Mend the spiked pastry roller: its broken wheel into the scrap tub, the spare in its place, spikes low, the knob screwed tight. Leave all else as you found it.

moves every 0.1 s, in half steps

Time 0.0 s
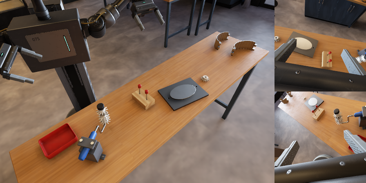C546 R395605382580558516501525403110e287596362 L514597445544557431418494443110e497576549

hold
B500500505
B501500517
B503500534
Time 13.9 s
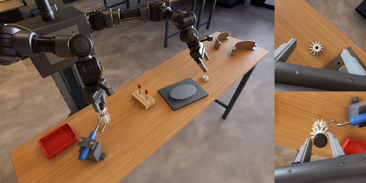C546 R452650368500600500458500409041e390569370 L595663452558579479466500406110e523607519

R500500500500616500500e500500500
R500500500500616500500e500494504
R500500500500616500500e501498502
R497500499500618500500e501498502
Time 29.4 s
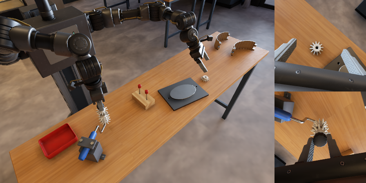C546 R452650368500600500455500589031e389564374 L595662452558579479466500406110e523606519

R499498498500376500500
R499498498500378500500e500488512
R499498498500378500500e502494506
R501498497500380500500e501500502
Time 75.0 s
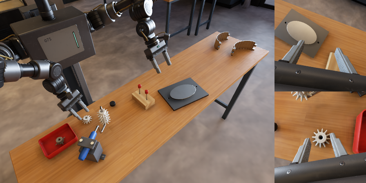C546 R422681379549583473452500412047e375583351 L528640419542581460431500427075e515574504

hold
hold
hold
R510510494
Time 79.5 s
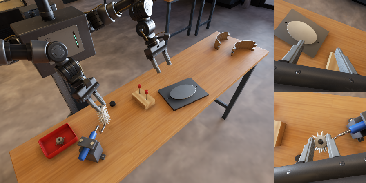C546 R453652367550583474455500411029e371568356 L528640420542581460431500427075e515574505

R500516500
hold
hold
hold
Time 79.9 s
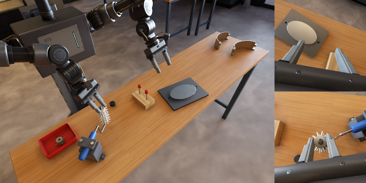C546 R453654367550583474455500411029e371570356 L528640420542581460431500427075e515574505

R500500500500500500518
hold
hold
hold
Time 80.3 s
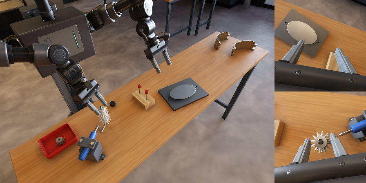C546 R453654367550583474455500411047e371570356 L528640420542581460431500427075e515574505

hold
hold
R499484498
R499460498
R499440503500494504500
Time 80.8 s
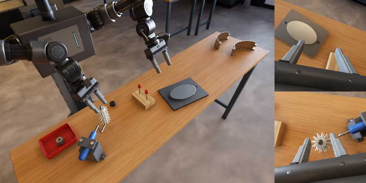C546 R453649367550583475455500411047e370568356 L528640419542581460431500427075e515574505

R499440513500484514500e486456523
R501458528499476520500e504462528
R505490549498472523500e526476533
R509518566499470524500
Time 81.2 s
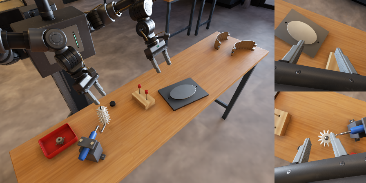C546 R453643374542589481471494405047e370561361 L528640420542581460431500427075e515574505

R510534575499470524500
R512540578501470523500
R511544576501470523500
R509546570500468522500
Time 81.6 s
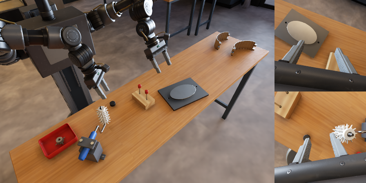C546 R456651388530595489492491401047e382562368 L528640420542581460431500427075e515574505

R507550562501468521500
R504556554501470521500
R502562544502470522500
R500566538502468522500
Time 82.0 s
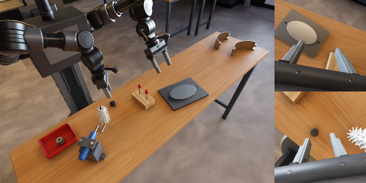C546 R456663399518598495515492401047e393568375 L528640420542581460431500427075e515574505

R500570529502468522500
R499574520503468519500e544540524
R497576509503470519500
R496568505504474517500
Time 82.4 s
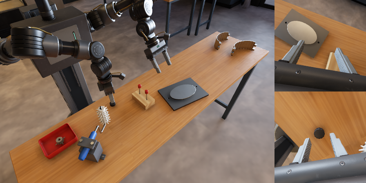C546 R456677402504600499536497407047e402576379 L528640420542581460431500427075e515574505

R495554503503480512500
R498532501502488506500
R498514501499494503500
hold
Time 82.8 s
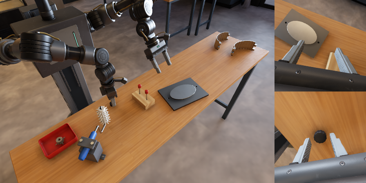C546 R456683403500600500544500410047e405581381 L528640420542581460431500427075e515574505

R497500499500500500500
hold
R500502500500502500500
R500514500500510500500
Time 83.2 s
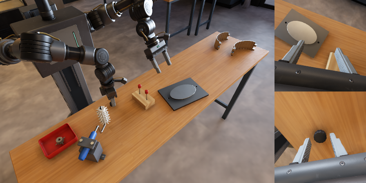C546 R456683402500600500543500410047e405581381 L528640420542581460431500427075e515574505

R500524500500518500500
R500524500
R502516499500506500500
hold
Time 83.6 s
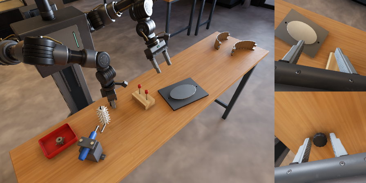C546 R456688402499600500535500406047e407585381 L528640420542581460431500427075e515574505

hold
hold
R498498501500500500473
hold
R500500500
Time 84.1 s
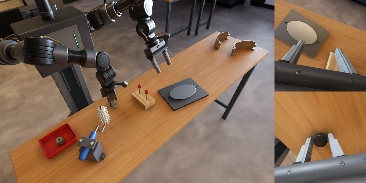C546 R456687402499600500535500406031e407585381 L528640420542581460431500427075e515574505

hold
hold
hold
R500492500
R500478500
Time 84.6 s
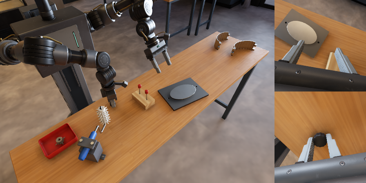C546 R456687402499600500535500406030e407585381 L528640420542581460431500427075e515574505

R499454498500492500500
R497426495500480500500
R498406489500468500500
R497398481500462500500
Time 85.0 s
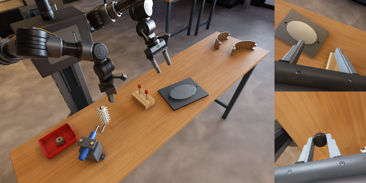C546 R456674402500600500546500411030e403576382 L528640420542581460431500427075e515574505

R495402470500460500500
R494408461500460500500
R494414449500460500500
R493420441500460500500
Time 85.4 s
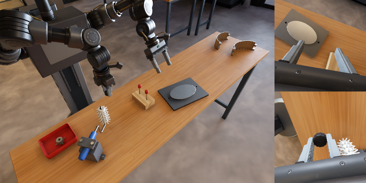C546 R455656394500600500569500427030e395563383 L528640420542581460431500427075e515574505

R492428432500460500500
R490434421500458500500
R490440414500460500500
R489444405500460500500
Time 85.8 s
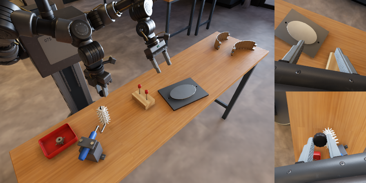C546 R453642379500600500586500449030e388555383 L528640420542581460431500427075e515574505

R491464420500464500500e490494495
R493490448500472500500e497508488
R495510477498484501500e502512489
R499510491
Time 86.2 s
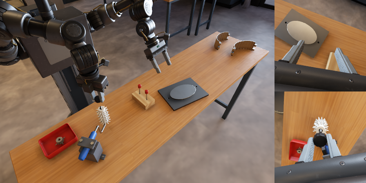C546 R451639368500600501594500467030e387555381 L528640420542581460431500427075e515574505

hold
R498500501500500500500
hold
hold
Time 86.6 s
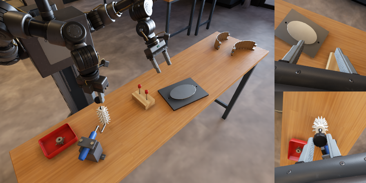C546 R451639367500600500595500467030e387555381 L528640420542581460431500427075e515574505

hold
R501516502
R501534502
R500542500
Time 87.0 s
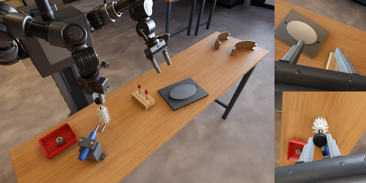C546 R451642368500600500595500467030e388557380 L528640420542581460431500427075e515574505

R500536500500502500500
R500524500500516500500
R498514501500530500500
R500506500500538500500
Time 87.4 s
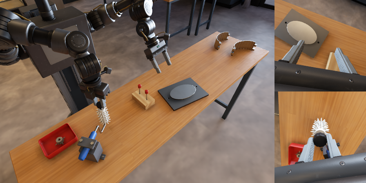C546 R452648368500600500591500458030e389560378 L528640420542581460431500427075e515574505

R500504500500540500500
R500506500500540500500
R500504500500538500500
R500502500500526500500
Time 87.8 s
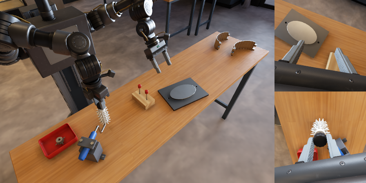C546 R452649368500600500576500436030e389562376 L528640420542581460431500427075e515574505

hold
hold
hold
R500504500
R500508500500506500500
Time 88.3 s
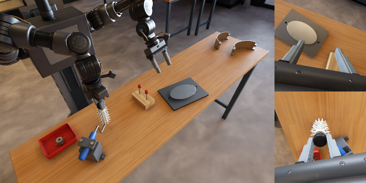C546 R452649368500600500573500432030e389562375 L528640420542581460431500427075e515574505

R500506500500542500500
R500502500500582500500
R500502500500608500500
R500502500500614500500
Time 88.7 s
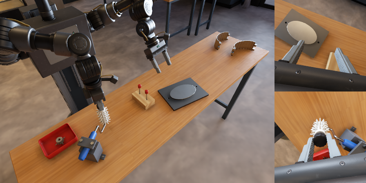C546 R451649368500600500536500407030e389565373 L528640420542581460431500427075e515574505

R500502500500614500500
R502502499500614500500e502512492
R502502499500614500500
R502502499500614500500e503500501
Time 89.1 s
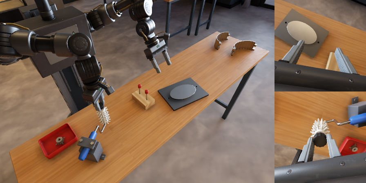C546 R451649368500600500460500408030e389569370 L528640420542581460431500427075e515574505

R502502499500614500500e500496504
R502502499498614501500e500496504
R502502499500614500500e501500502
R502502499500612500500e500500500
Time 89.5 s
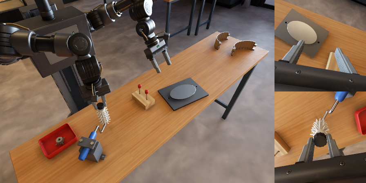C546 R451650368500600500407500462030e389568370 L528640420542581460431500427075e515574505

R499502498500612500500e503500501
R499502498500614500500e502500499
R499502498500614500500e503500501
R499502498500614500500e503502501
